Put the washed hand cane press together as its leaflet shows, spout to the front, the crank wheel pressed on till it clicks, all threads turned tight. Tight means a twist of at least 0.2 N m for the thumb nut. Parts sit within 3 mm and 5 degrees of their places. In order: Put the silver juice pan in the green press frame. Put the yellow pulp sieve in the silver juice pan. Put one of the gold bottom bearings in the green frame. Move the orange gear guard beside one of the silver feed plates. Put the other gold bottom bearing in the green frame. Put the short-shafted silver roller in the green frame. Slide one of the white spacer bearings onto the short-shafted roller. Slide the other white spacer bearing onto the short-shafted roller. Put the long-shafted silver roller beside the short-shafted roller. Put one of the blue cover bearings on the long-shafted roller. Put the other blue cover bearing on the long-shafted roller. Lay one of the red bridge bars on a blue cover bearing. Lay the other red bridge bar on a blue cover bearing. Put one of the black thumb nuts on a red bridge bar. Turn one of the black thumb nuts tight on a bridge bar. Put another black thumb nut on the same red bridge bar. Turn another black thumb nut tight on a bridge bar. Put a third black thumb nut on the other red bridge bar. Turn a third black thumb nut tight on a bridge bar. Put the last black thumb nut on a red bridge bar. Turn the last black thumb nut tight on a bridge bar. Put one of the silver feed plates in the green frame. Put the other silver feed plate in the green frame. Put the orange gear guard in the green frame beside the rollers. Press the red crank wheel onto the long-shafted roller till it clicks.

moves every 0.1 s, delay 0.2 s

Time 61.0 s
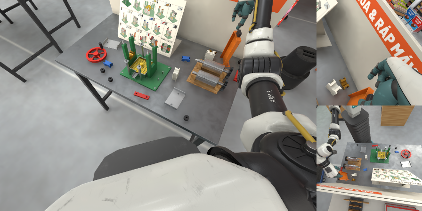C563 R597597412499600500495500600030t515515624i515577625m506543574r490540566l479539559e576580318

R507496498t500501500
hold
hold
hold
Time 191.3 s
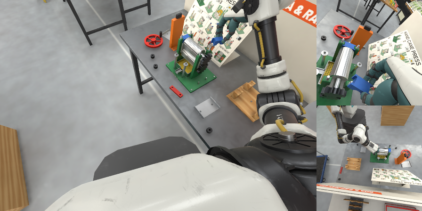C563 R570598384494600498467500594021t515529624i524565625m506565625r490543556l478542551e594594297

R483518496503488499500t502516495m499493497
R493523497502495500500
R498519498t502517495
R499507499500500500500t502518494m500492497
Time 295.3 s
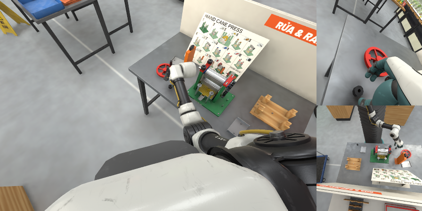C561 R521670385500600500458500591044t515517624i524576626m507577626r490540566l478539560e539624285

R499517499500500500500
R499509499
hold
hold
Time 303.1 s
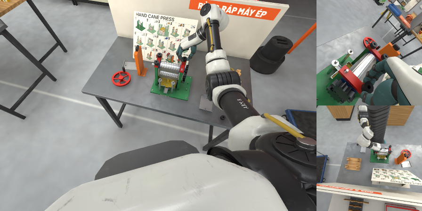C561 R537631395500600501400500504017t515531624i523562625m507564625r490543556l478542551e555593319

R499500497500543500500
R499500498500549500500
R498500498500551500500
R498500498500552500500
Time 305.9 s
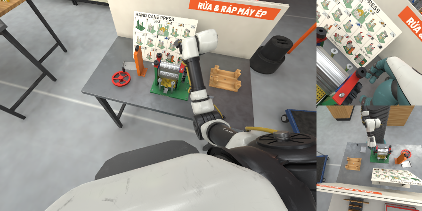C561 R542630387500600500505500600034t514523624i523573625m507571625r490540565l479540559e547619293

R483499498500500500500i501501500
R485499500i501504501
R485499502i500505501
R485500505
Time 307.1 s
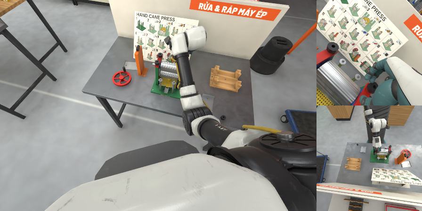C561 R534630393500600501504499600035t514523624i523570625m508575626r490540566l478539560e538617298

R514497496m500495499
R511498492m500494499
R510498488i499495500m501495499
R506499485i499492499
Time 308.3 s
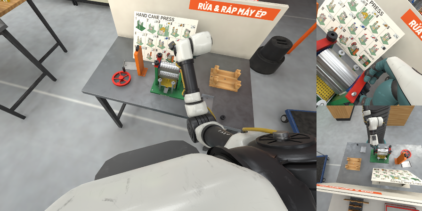C561 R537630386500600501505499600030t514523624i524566625m506569625r490540566l478539560e542621292

R488500508m501505501
R492500512m501507502
R498500514m501508502
R505500513m500509503
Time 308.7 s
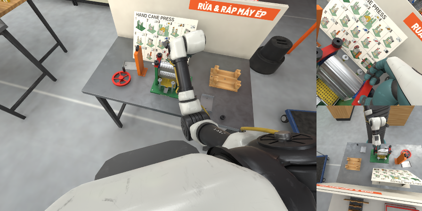C561 R531630388500600501505499600030t514523624i524570625m506566623r490540566l478539560e536619294

R511500510m500510503
R517500506m499511503
R519501501m499507502
R518500498m499501501
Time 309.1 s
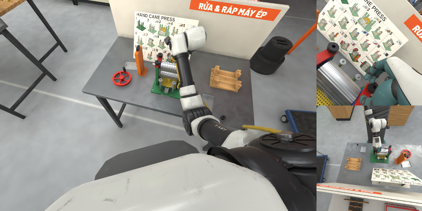C561 R534630393500600501504499600034t514523624i524570625m507573625r490540566l478539560e538617298

R514498496m500496499
R511498492m500494499
R510498488i498495500
R506498485m500497499
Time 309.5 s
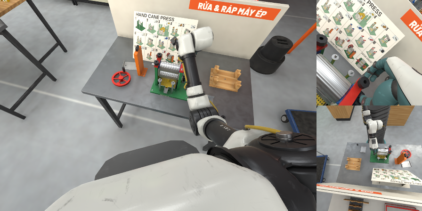C561 R540630393500600501504499600038t514523624i525575626m506575626r490540566l478539560e543617297

R501498483i498489499
R494499484i499486498
R487499487i500486498
R482499493i501491498
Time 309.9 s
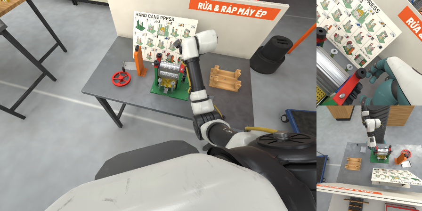C561 R542630387500600501505499600036t514523624i522575626m506571625r490540566l478539560e547620293

R483498498i501500500
R485498501i501505501
R486500502m500501501
R486500504i500504501
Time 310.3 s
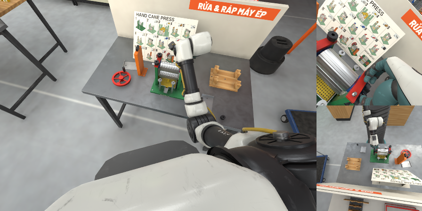C561 R537630386500600501505499600030t514523624i523565624m506569624r490540566l478539560e542621292

R488500508m501505502
R492501512i500501500
R498501514m501507503
R505500513m500509503
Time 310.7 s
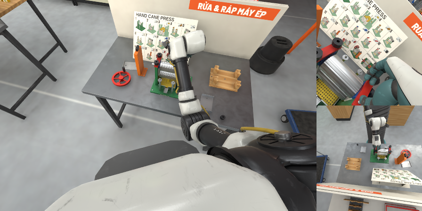C561 R531630389500600501505499600030t514523624i523570625m506566624r490540566l478539560e536619294

R512500510m500510503
R517500506m499510503
R517501501m499506502
R510499498m499500500
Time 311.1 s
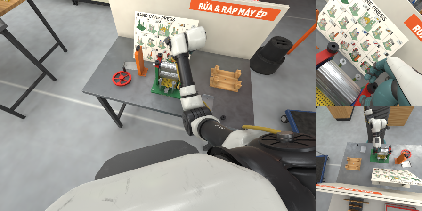C561 R534630393500600501504499600035t514523624i524571625m508574626r490540566l478539560e538617297

R503497497m500496499
Rm500495498
Rm500495499
Rm500495498
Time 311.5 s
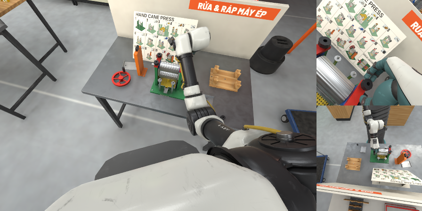C561 R537631393500600500504500600036t514523624i524573626m506575627r490540566l478539560e541617297

R506498498i499497499m500494498
R511497496m500494498
R513497492i499496500m500495499
R512498488i498493499m500498500
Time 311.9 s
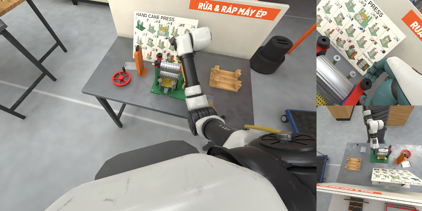C561 R539631393500600500504500600035t514523624i524574626m506572625r490540566l478539560e542617297

R506499485i498490499m500501501
R500499483i498487498
R493499484i500487498m500502500
R487498488i500489498
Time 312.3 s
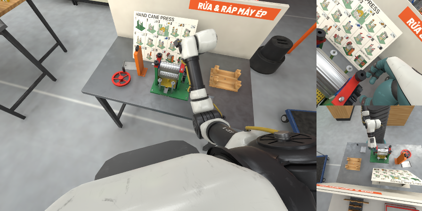C561 R543631389500600501505499600035t514523624i523576626m506569625r490540566l478539560e546619294

R484499494i501497499m500501500
R484499498i501504501
R485499500i501506501
R485499501i501506501
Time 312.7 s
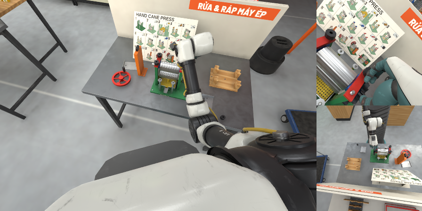C561 R538631386500600501505499600030t514523624i523564624m506570625r490540566l478539560e543621292

R486500505
R488500509m501504501
R492500512m501506502
R499501513m501507502
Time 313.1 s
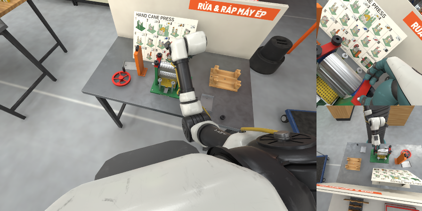C561 R532630387500600501505499600031t514523624i524571625m506566624r490540566l478539560e537620293

R506500513m500508502
R511499510m500508502
R516499505m499507502
R516499500
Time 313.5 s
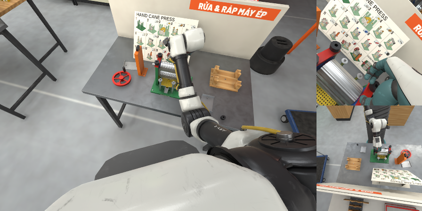C561 R532631392500600500504500600033t514523624i524571625m508571625r490540566l478539560e537618296

R509498498m499499500
R502497498m499497500
Ri499499500m499496500
Ri499498500
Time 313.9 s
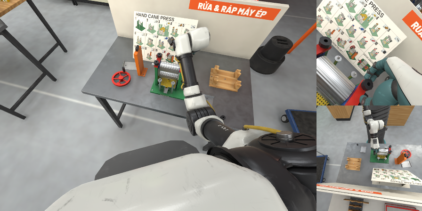C561 R537631393500600500504500600036t514523624i524572625m506576626r490540566l478539560e540617297

R502498499m500495499
R508498499m500494498
R515498499i499498500
R516498494i499497500
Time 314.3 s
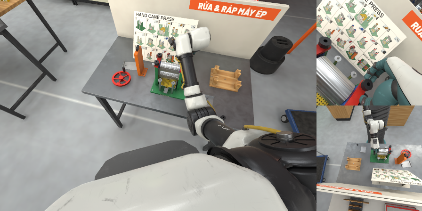C561 R538631393500600500504500600035t514523624i524572626m506574627r490540566l478539560e541617297

R513498488i499495499m501500500
R506499483m501501500
R499499481i500494499
R492498484
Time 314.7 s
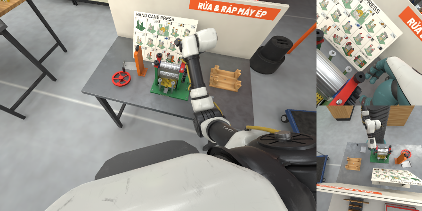C561 R543631391500600501505499600033t514523624i523572626m506570625r490540566l478539560e547618296

R487498488i500499500
R484498493i500502500
R483499497i500503500
R483499500
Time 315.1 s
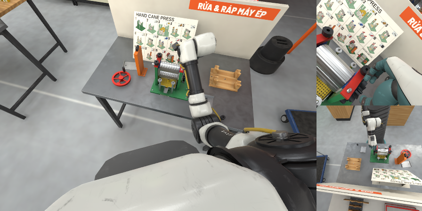C561 R540631385500600501505499600032t514523624i523568625m507571625r490540566l478539560e546621292

R483499502
R483499506m500502501
R486499510
R493499514m500503501
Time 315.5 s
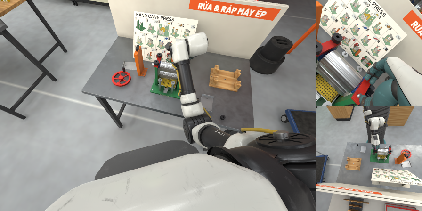C561 R533631386500600501505499600032t514523624i523570625m506568624r490540566l478539560e538621292

R499500516m500504501
R506499514m500502500
R511498510
R515497505
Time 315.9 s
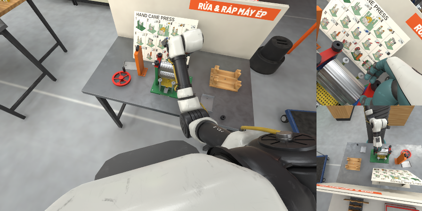C561 R531631392500600500504500600033t514523624i523570625m506571625r490540566l478539560e535618295

R516497501m500499500
R510498499m500498500
hold
hold
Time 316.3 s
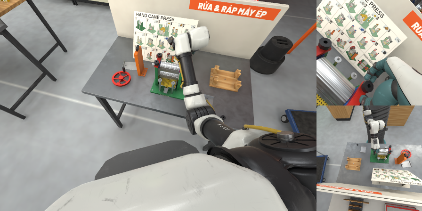C561 R537631394500600500505500600034t514523624i523571625m507573625r490540566l478539560e540617298

hold
Ri500499501m500499500
R500498499500497500500
R500501501500482500500
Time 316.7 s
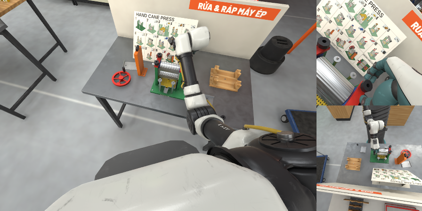C561 R537631394500600500505500600034t514523624i524571625m507572625r490540566l478539560e541617298

R500502502500465500500
R500501501500458500500
R500499500500456500500i500500499
R500498499500456500500
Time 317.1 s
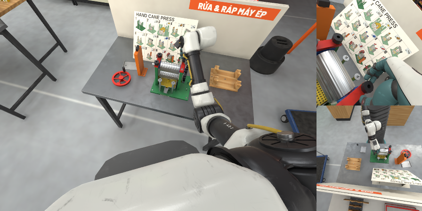C561 R537632395500600500470500595033t514523624i524570626m507571625r490540566l478539560e547616299

R499497500501459501500t501505501i500493500m500495500
R499497499501475501500t501509500i500496500
R499497499500491500500t500505500i500495500m500494500
R499497498t500505500i500496500m500494500
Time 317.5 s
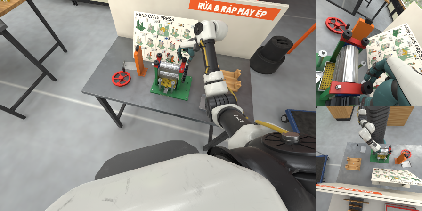C561 R537632396500600501421500561028t515525625i524567626m507569626r490540566l478539560e557608306

Rt501511497i499494499m500495498l500500499
Rt503527490i498486496m499488494r500500497l501500497
R500498499500503500500t505537483i497482493m499483491
R499498499500520500500t503529487i498486494m499485493r500500497l501501497
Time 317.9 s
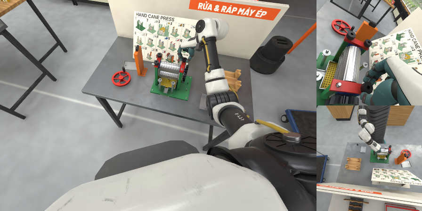C561 R537632395500600500419500558019t515530624i523563626m507565626r490540566l478539559e558607307

R499498499500539500500t501522492i499488496m499487495r500500497l501501497
R499498499501547500500t501521493m499488496
R499498499501548500500t501522492m500488495r500500497l500500498
R499498499500548500500m500487495r500500497l500500498
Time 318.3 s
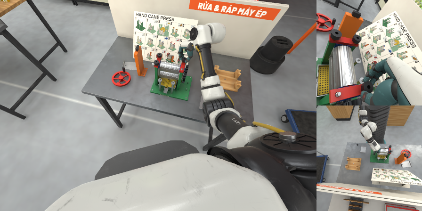C561 R537632395500600500447500585017t516531624i524562625m506565625r490540562l479540555e555611303

R499498499500548500500t501519494i498490497m500489496l500500498
R499498498500548499500t501517494i498491497m499490496r500501497l500501498
R499498498500547499500t501516495i498492498
R499498498499547499500t501514496i498493498m499491497l500501499
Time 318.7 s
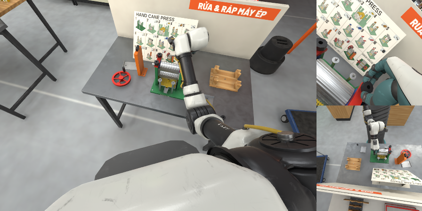C561 R537632396499600501517500598017t515531624i525562625m507565626r490540559l479540553e541616298

R499498498499548500500r500501499l500501499
R499498498500548500500i498492497m500490496
R499498498500545499500r499501499l500501499
R499498498499528499500t503514496m500490496r499501499
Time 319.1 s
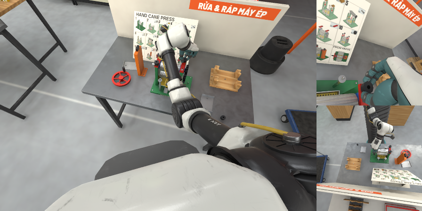C561 R537632396499600501578500563018t514531624i524562625m506565626r490541557l478541551e527611302

R499497497499510500500
Rt507514496i498494498r500501500
hold
R499498496499503500500
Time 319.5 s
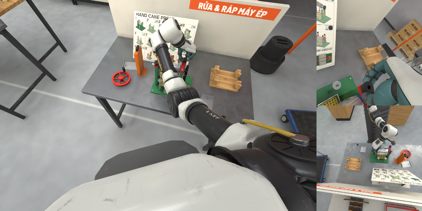C561 R537632395500600501594500533017t511531624i524562625m506565626r490542556l478542551e523603308

R499498497499514500500t507515496i498493498
R499498497499526500500
R499498497500531500500t508516495i498491497m499489495
R499498497500531501500
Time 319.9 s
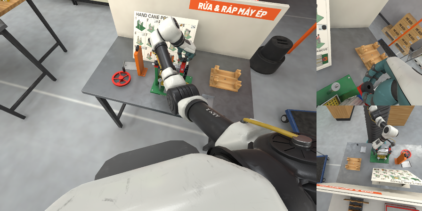C561 R537632396500600501598500520018t512531624i524562625m506565626r490543556l478542551e522601310

R499498496499519501500
Rt511514496m500489496
R499497496499502501500
Rt512515496
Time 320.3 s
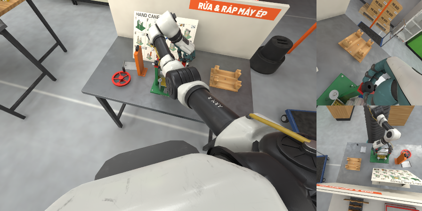C561 R537632396501600501599500486017t510532624i525561625m506565625r490543556l478542551e521588318

hold
Rt510511497i498494498m499491497
Rt503504499i499498499m500497499
Rt500499500i500501500m500501500
Rt500497500i500503500m500503500
Rt500495500i500505500m500505500
Rt503491500i500508500m500507499r500499502l500498504
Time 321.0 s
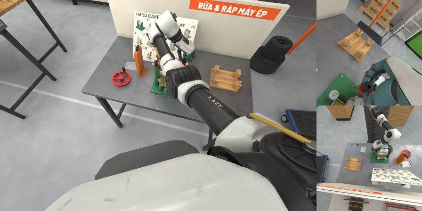C561 R537632396500600501599500485019t510531624i526562625m507567626r490543556l478542551e521588318

Rt503493501i499508500m500503500r500498506l500499503
Rt504496500i498505500r500499504l501498506
R500499499t502499500i498501500m500498500r500499503l501500503
Rr500500502l500500503
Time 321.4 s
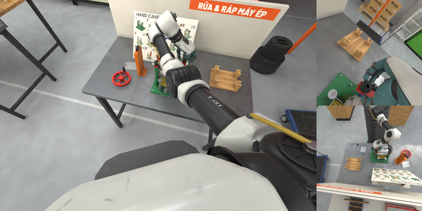C561 R537632396500600501599500485034t512523624i526570625m506573625r490542558l478540553e521587319

Rt501500500l500500502
Rr500500502
Rr500500502
R499496498r500500502l501500501
R499485498r500500502
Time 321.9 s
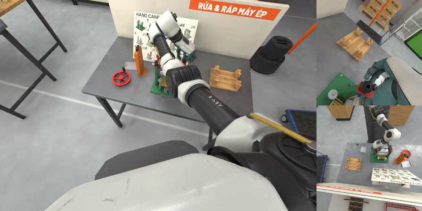C561 R537632396500600500599500485034t515522624i524572625m506571625r490541563l478540558e521587319

R501475499500499500500t500495500i500505500m500505500
R510477505500493504500l500499501
R521485511499485508500r500499501
R529491515499478510500
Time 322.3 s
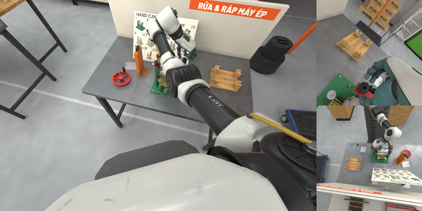C561 R537627396500600500599500485035t515522624i524572625m506572625r490541565l479540559e521587319

R531492515500475510500
R531492512500473509500
R529492508500472506500
R528493504501472504500
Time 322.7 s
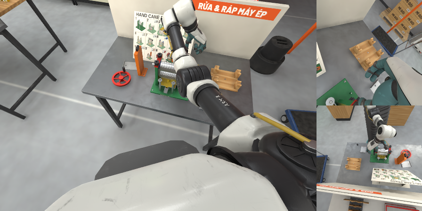C561 R548623402486599497598514515044t515517624i524576625m506576626r490540566l478539560e531589321

R526494501501472502500
R525496499500472500500
R524498497500472499500
R523500495500471499500
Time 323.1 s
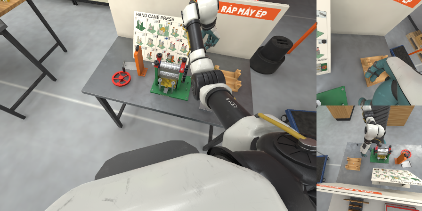C561 R560620405482598490582521554044t515517624i524576625m506576626r490540566l478539560e544593319

R522501492499471498500
R520502491499472496500
R518504489499473496500
R516506488499472496500
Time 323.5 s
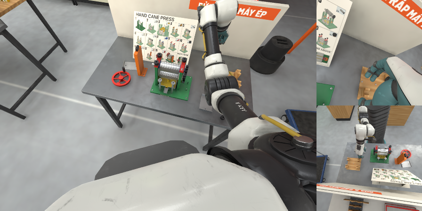C561 R571621403490598482552520583044t515517624i524576625m506576626r490540566l478539560e556597316

R516507487498472495500
R515509485498472495500
R514510484498473496500
R513511483497473496500
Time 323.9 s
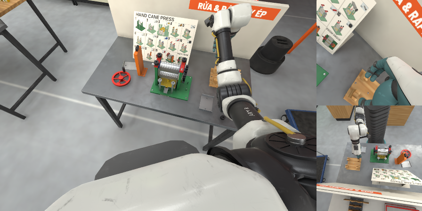C561 R580624398506598479514520597044t515517624i524576625m506576626r490540566l478539560e566600311

R512512482497472495500
R511513480497472496500
R510514479496472497500
R509515478496472497500
